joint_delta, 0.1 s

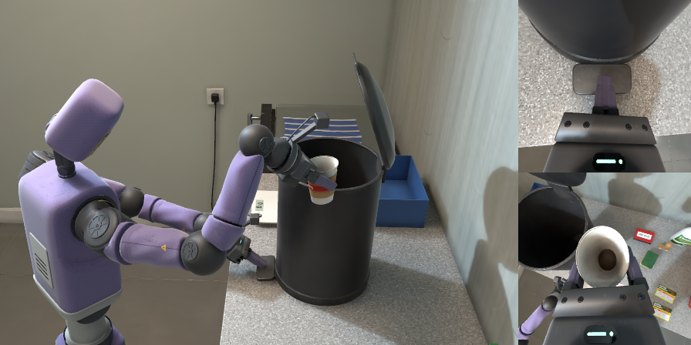R joints 130 75 -73 84 -109 95 19, 362 -434 1339, 75 -27 -61, -34 -94 -1, 52. L joints 54 -8 -75 63 -153 38 25, 416 -204 939, 50 -62 -60, -78 -62 0, 0. Torso joints 430. Camera -371 -1038 1930, 58 62 -53, 73 -68 0

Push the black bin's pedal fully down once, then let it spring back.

R501499501499500502500499 L500496497488505500496500
